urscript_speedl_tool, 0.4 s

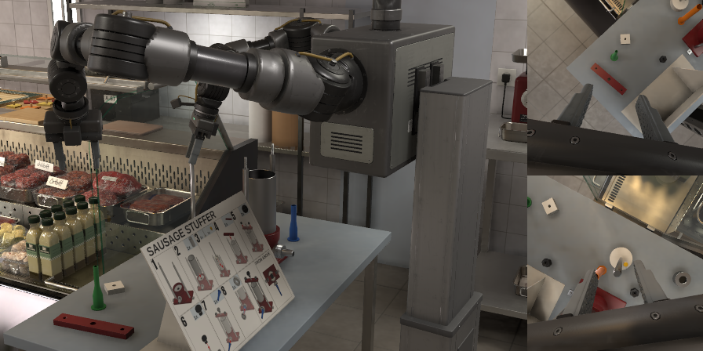R -204 554 1987, -31 95 -7, -23 0 97, 50. L -392 430 1497, -5 93 37, 99 0 13, 60. Base. Camera 842, 0 29 96, 100 0 0

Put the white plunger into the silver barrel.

speedl(in_tool([-0.027, 0.001, 0.106, 0.00, 0.00, 0.00]), a=5) # right
rq_move(139) # right
speedl(in_tool([0.000, 0.000, 0.000, 0.00, 0.00, 0.00]), a=5) # left
rq_move(117) # left
set_base([0.000, 0.000, 0.000])
